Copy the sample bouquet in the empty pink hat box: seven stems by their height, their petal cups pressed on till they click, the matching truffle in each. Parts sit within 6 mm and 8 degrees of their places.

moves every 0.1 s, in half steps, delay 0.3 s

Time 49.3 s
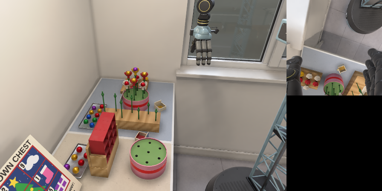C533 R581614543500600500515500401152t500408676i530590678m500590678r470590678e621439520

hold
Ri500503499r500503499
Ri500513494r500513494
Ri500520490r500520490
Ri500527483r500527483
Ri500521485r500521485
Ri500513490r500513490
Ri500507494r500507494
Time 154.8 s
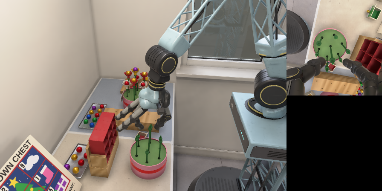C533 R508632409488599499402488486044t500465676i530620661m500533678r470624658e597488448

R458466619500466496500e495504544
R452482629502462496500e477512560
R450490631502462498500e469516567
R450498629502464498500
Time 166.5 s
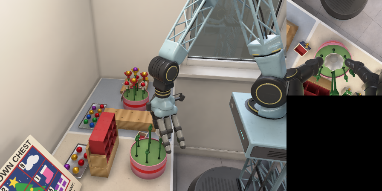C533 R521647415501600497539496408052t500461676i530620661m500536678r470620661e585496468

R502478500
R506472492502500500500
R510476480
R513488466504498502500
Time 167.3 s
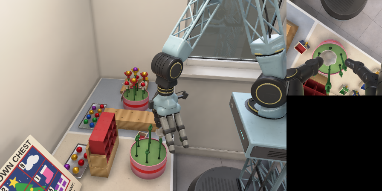C533 R523642411500600499540499408052t500461676i530620662m500536678r470624657e590493464

R502526496
R500522500
R500518500
R502520500
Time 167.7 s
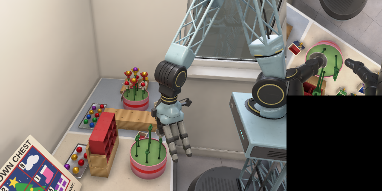C533 R525647406500600500540500408052t500461676i530620662m500536678r470624657e586494461

R502522500
R502520502498500498500
hold
hold
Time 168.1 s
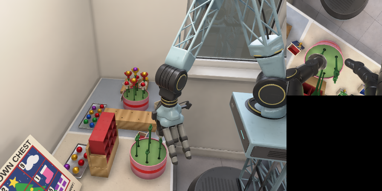C533 R525649406499600501540502408051t500462675i530620662m500536678r470624657e583495460

R502492502t500498502e504504524
R502466500
R500432502494502498500t500500501
R502414506496506498500
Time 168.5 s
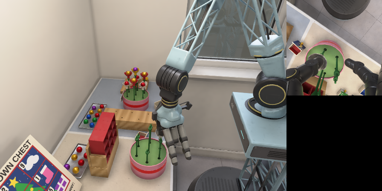C533 R525649406498600503540503408051t500462675i530620662m500536678r470624657e583495458

R505430530498514498500
R509458560498522498500
R516486592498522498500e570476477
R522504614500518500500
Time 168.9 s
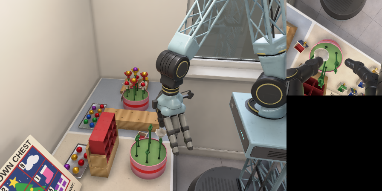C533 R525635407499600500537501407053t500461676i530620662m500536678r470624657e594491460

R522516622500514500500
R522524628500514498500
R522528630500514498500
R522528630502512500500
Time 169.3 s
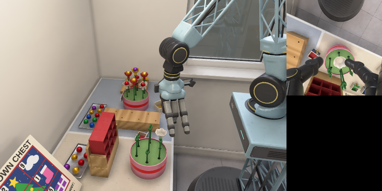C533 R529633427500600499523500403052t500461676i530620661m500537678r470624657e609486456

R522530628502512500500
R520532628502514500500
R518534628502516500500
R518532630502516500500
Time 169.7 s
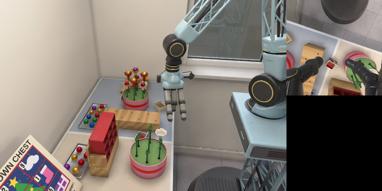C533 R533638454500600498514498401052t500461676i530620661m500537678r470624657e613486461

R516532630502518500500e497520568
R514534630504518500500e497524572
R512534630504520500500
R510534628502520500500
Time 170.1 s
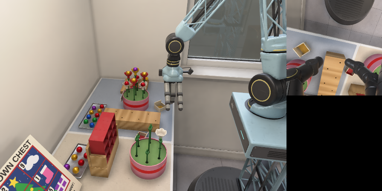C533 R537645481500600498503498400052t500461676i530620661m500537678r470624657e613489473

R508532630502522500500
R506532632502524500500
R502530632502526500500
R498530632502528500500
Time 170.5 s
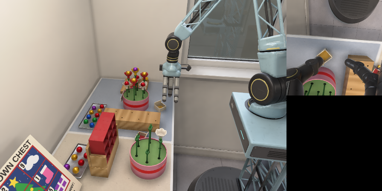C533 R540653508500600497489497401052t500461676i530620661m500537678r470624657e613495489

R492528632502530500500
R488526630502532500500
R478524630502534500500
R470520629502536500500
